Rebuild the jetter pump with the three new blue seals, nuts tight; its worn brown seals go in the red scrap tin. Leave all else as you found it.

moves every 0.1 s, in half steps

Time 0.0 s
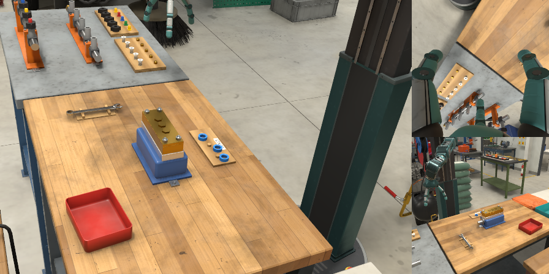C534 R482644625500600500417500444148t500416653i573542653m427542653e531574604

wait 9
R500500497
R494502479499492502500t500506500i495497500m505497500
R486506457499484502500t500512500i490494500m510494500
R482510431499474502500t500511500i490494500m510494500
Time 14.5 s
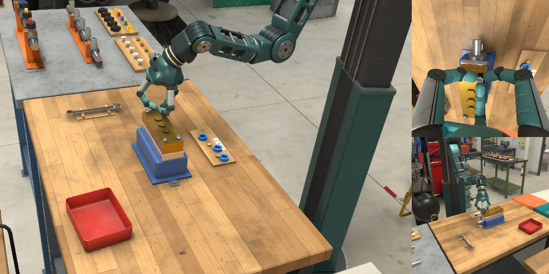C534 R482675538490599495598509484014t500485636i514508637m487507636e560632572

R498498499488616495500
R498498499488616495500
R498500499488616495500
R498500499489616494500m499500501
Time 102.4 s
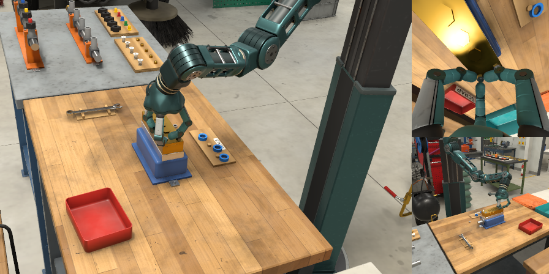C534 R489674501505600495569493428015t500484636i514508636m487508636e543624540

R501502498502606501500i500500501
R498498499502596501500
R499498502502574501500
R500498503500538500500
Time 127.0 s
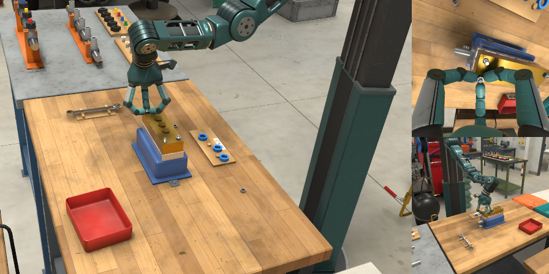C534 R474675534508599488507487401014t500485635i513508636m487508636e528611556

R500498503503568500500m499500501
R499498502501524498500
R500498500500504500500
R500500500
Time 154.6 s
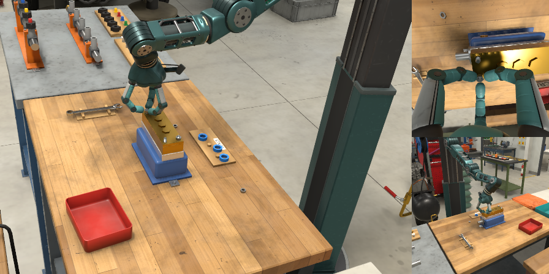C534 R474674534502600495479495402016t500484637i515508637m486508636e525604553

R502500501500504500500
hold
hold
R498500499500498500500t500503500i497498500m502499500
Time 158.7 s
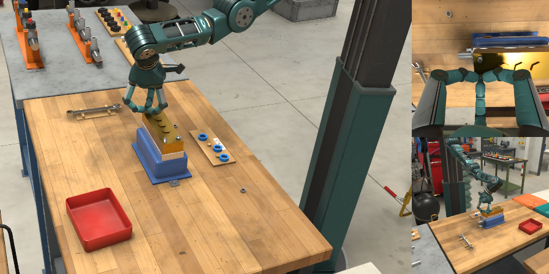C534 R474674534500600500493500400009t500487637i512507637m489506636e527606551

R501502498499412502500t500503497i495497496m504498497
R501502498500392500500
R500502500500382500500i497498497
R500502500500380500500t500505498
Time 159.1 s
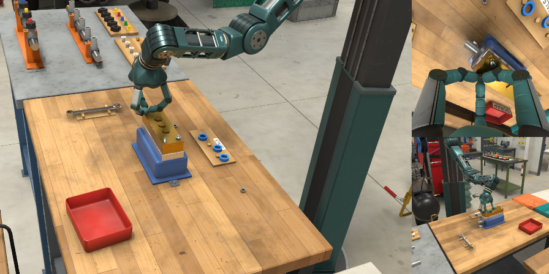C534 R474674534501600499563499422009t500486636i511506636m489506636e539623557

R500502500500380503500i496497497m504497498
R500502500500380503500t500505497i495497496m505497497
R500504500500380500500
R500504500500388500500t500506496i494496495m506496496
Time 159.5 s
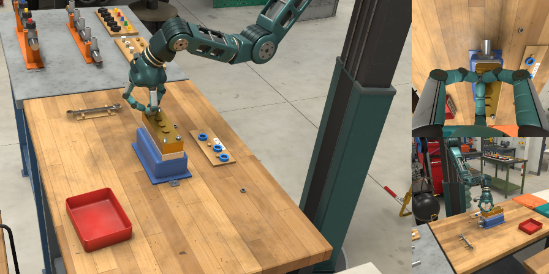C534 R474673534501600500600499500009t500487636i511506636m489506636e546632566

R498502499499430502500i493495494
R498502499499474502500t500507496i492495494m507495495
hold
Ri491494493m508494494
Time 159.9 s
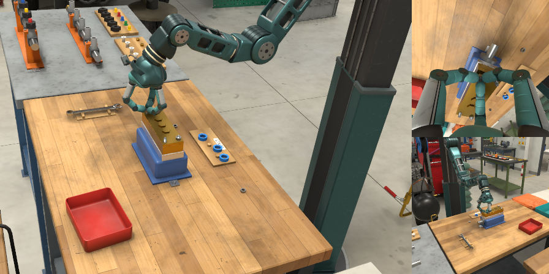C534 R474673534500600500595500531008t500488636i511506636m489506636e547633569

Rt500505496i493495494m507496495
Rt500502499i497498498m502498499
R500502500500508500500t500499500i501500500m499500500
R500502500500532500500t500498500i501501500m499501500
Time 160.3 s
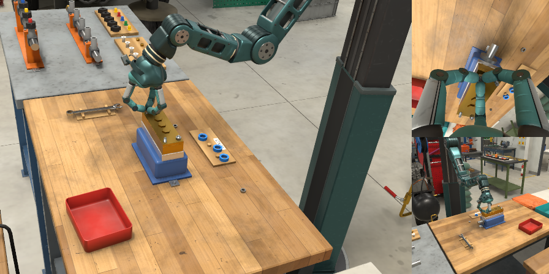C534 R474673534500600500596500529008t500488636i511506636m489506636e547633569

R500504500500560500500t500497500i502501500m498501500
R500502500500588500500i502501500m498501500
R501500498500608500500t500498500i502501500m498501500
R500500497500618500500
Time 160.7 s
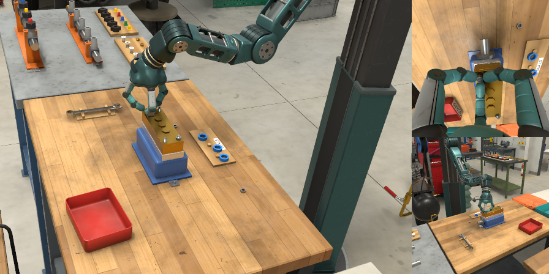C534 R474674534501600500595499468014t500484636i513508636m487507636e545630563

R498500499500620500500
R500502497500618500500
R497502497500616500500
R497498497502606501500
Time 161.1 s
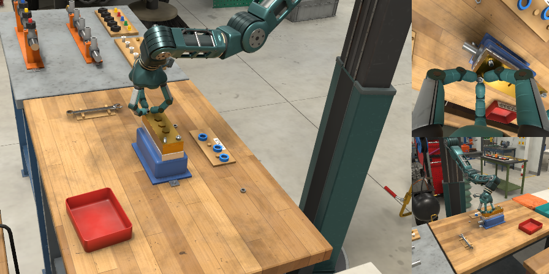C534 R474674533500600499534499406015t500484636i514508636m486508636e535617554

R499498502500596500500
R500498503500574500500
R500498503501538498500
Rm500500501
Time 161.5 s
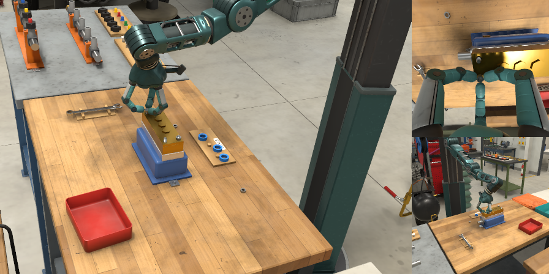C534 R474674534500600500482500402015t500484636i514508636m486508636e526603551

hold
Rt500500501
Rt500505500i496498500m504498500
hold
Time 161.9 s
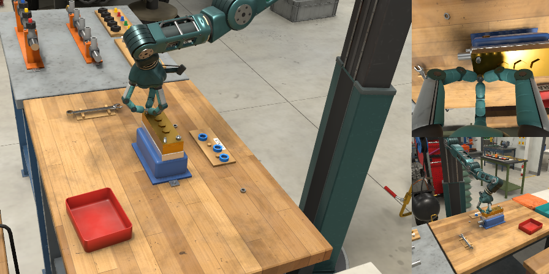C534 R474674534500600500482500402013t500485636i513508636m487507637e525603551

R500500500499484502500t500505500i496498500m504497500
R500500497499458502500t500499500i499500500m501500500
R500502497500428500500t500503498i496498497m504498497
R500504497500402500500t500504497i495497496m505497496
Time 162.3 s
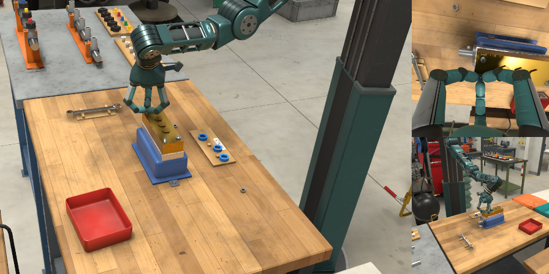C534 R474674534500600499512499401009t500487636i511506636m489506637e531612553

R501502498500386500500i495497497
R500502500500382500500
R500504500502380501500t500505497i494497496
R500504500500380503500m505497496
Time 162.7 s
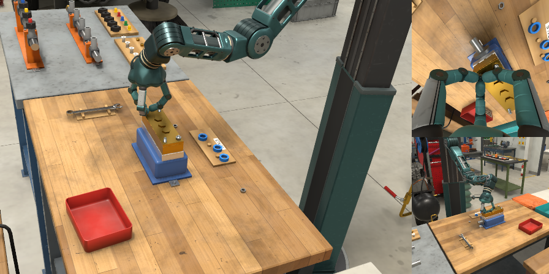C534 R474673534501600500583499444008t500487636i511506636m490506636e542627560

R500504500499380502500
R500504500500380500500t500506497i493496495m506496496
R498502499499402502500
R497502500499448502500t500507496i492495494m507496495
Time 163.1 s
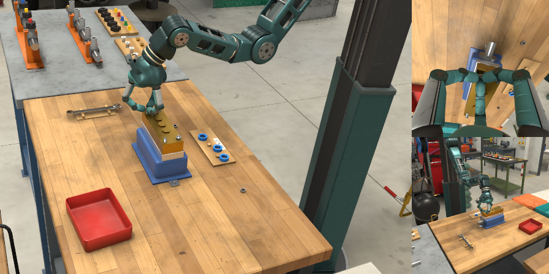C534 R474673534501600500597499523008t500488636i511506636m490506636e547633568

Ri491494493m508495495
Ri490494493m509495494
Rt500507495i490493492m510494493
Rt500504498i494496496m505497497
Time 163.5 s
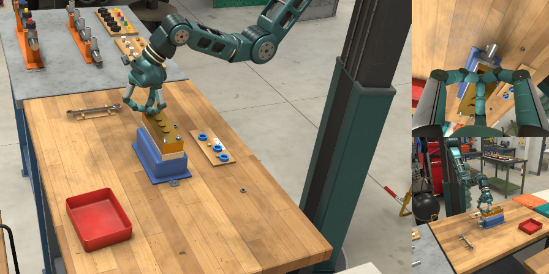C534 R474673534500600500595500530008t500488636i511506636m490506636e547633569

R498504499500502500500t500501500i499500500m501500500
R498504499500514500500t500499500i501500500m499500500
R498504499500540500500t500498500i502501500m498501500
R500504500500570500500t500497500i502501500m498501500
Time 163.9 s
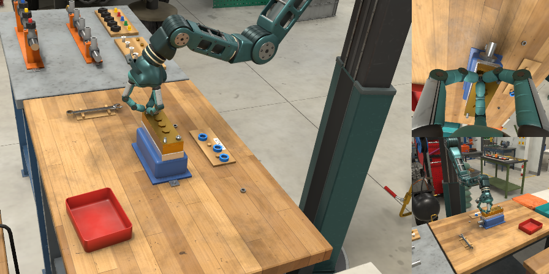C534 R474674534500600500600500509011t500487636i512507636m489507636e547633568

R500504500500598500500t500497500i502501500m498501500
R501502498500612500500i502501500m498501500
R500498497502618501500t500499500
R500498497500618500500i501500500
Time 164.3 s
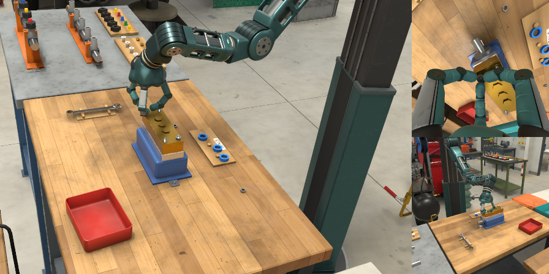C534 R474674534500600499573499432015t500484636i514508636m487508636e542627560

R500502497500618500500
R497500497500612500500
R497498500501602498500
R499500502501592498500
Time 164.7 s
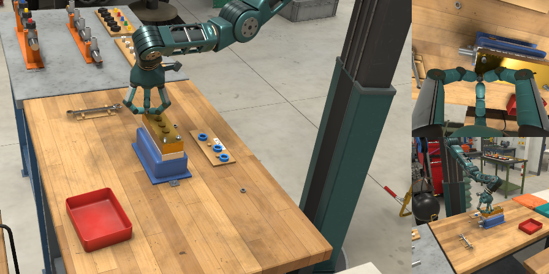C534 R474674533500600500501500400015t500484636i514508636m486508636e530611553

R502500501500560500500
R502498501500524500500
R502500501
hold
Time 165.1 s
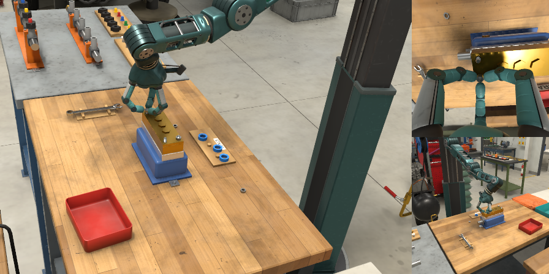C534 R474674534500600500482500402015t500484636i514508636m486508636e525603551

hold
hold
R499502502500498500500t500504500i497498500m504498500
R499500502500496500500t500505500
R500500500t500505500i496498500m504498500
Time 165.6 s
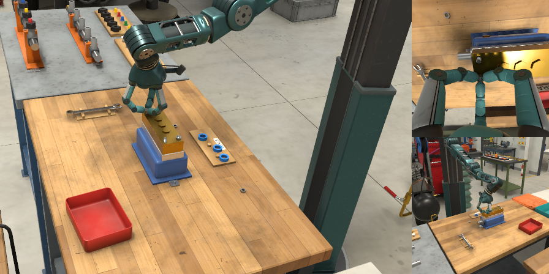C534 R474674534500600500483500401010t500486636i512507636m489507636e526604551

R500500500500492500500t500499500i500500501m502499500
R500500500500470500500t500502498i497498497m504498497
R500502497500444500500t500505496i493496494m507496494
R501502498500414500500t500508494i490494491m509495492
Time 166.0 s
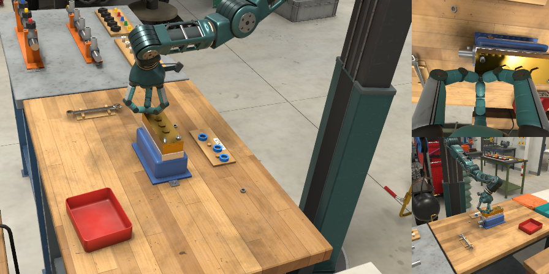C534 R474674534500600500506500400009t500487636i512507636m490506636e530610552

R501500498499392502500t500507495i490494493m509495493
R500500500499382502500
R500502500502382501500
R500502500502382501500t500507496
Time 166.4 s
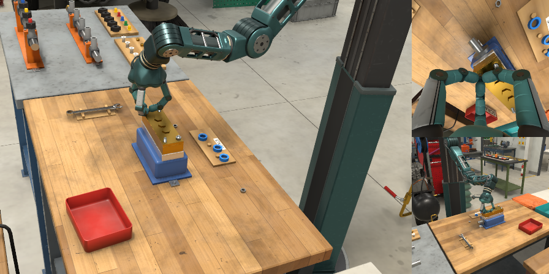C534 R474674534501600500579499438008t500487636i511506636m490506636e541626559

R499502502500382500500
R499502502500382500500
R499502502499390502500
R499500502499432502500
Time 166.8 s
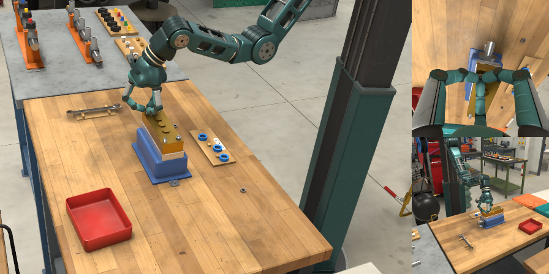C534 R474673534500600501598500520008t500488636i511507636m490506636e547633568

R499498502498476499500
R497496500498496499500
R497492500
R499488502
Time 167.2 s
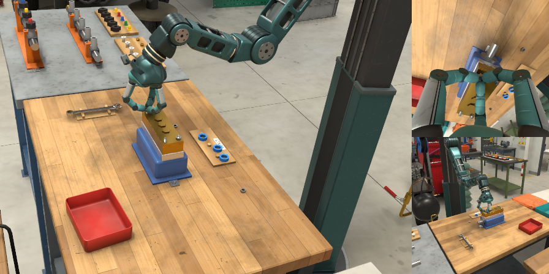C534 R474673534500600500595500531008t500488636i511506636m490506636e547633569

R500486500
R500486500
R500488500
hold
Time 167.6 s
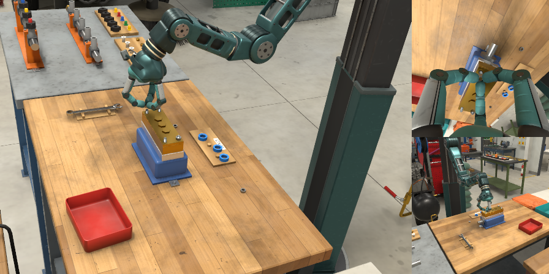C534 R474670534500600500595500531008t500488636i511506636m490506636e546633569

hold
hold
hold
R504492517500504500500
R509484536500510500500
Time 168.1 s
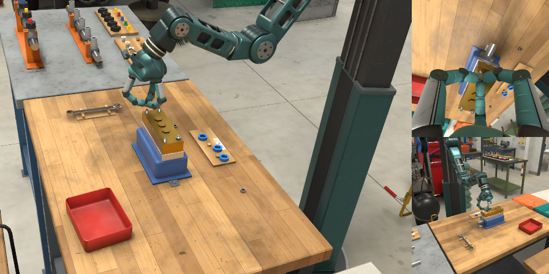C534 R474669535500600500596500529008t500488636i511506636m490506636e546633569

R514494561500516500500
R518510582500520500500
R521530590501524498500i490494492
R520546589501524498500
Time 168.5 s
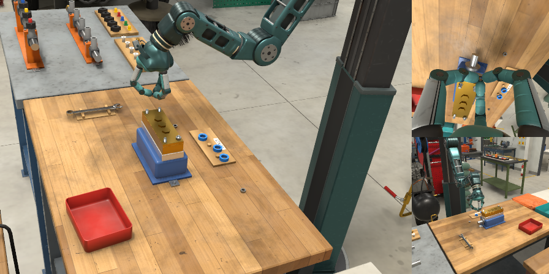C534 R478671551500600500599500515008t500488636i511506636m490506636e552638577

R518562579500520500500
R516574568500518500500
R514586553502514501500
R508590538502510501500
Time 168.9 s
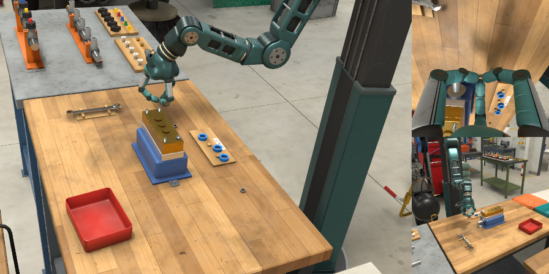C534 R481687566500600500600500501008t500488636i511506636m490506636e561643584

R505582522
R502568510500502500500
R502552504
R500534500
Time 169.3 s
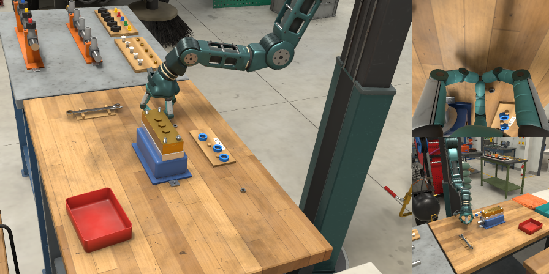C534 R482702570501600500600499499008t500488636i511506636m490506636e564644585

R500516500
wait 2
Rt500503498i495496496m504498497
Rt500500499i499500500m501500500
Rt500499500i501500500m499500500
Rt500498500i502501500m498501500
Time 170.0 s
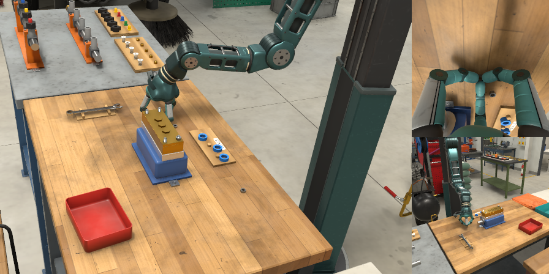C534 R482704570500600500600500499008t500487635i511507636m490506636e564644585

Rt500497500i503501500m497501500
Rt500497500i503502500m497502500
hold
Rm498501501
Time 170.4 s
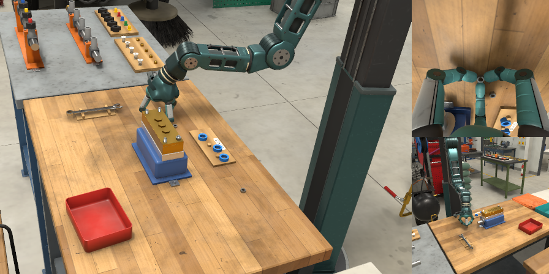C534 R482704570500600500600500499015t500484636i514508636m487508636e564644585

R501488498t500499501
R501470498m499501501
R501448496500502500500
R502428488500506500500
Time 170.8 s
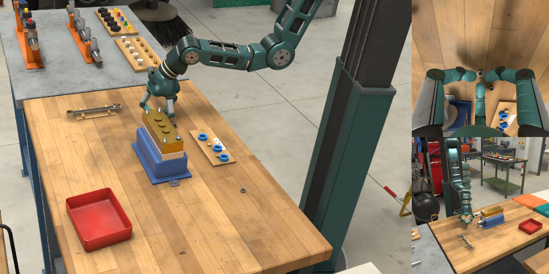C534 R482698569500600500600500498017t500483636i515509636m486508636e564644585

R503416474499512502500i500500501
R509416458499520502500
R513422443500528503500
R516432430500534503500
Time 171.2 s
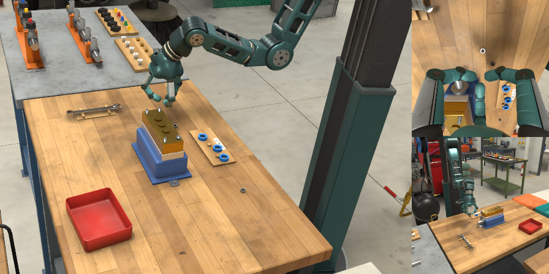C534 R484680561498600499599502484017t500483637i515509637m486508637e562642581

R518442422499536504500
R520452416499540504500
R521462411499542504500
R521470408499544504500
